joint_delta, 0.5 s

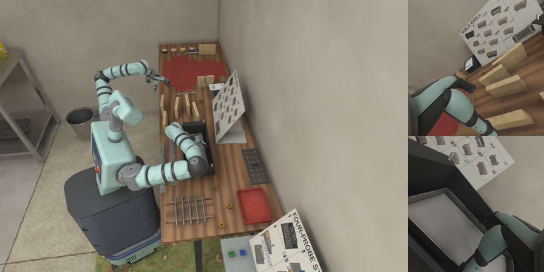R joints 115 60 -79 129 112 -127 157, 496 -122 930, 7 -7 -99, 94 -34 9, 81, tips 12 -14 101, 18 94 102, 4 93 104. L joints 118 110 -72 118 123 -92 66, 488 353 1052, 0 0 -100, -100 0 0, 81, tips 13 10 103, 18 -89 104, 3 -90 105. Torso joints 124. Base. Camera 83 -995 2026, 33 62 -72, 88 -47 0

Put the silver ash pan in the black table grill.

R487503499514476507511499t500514503i500485505m500491501 L500500500500500500500500 B500500500
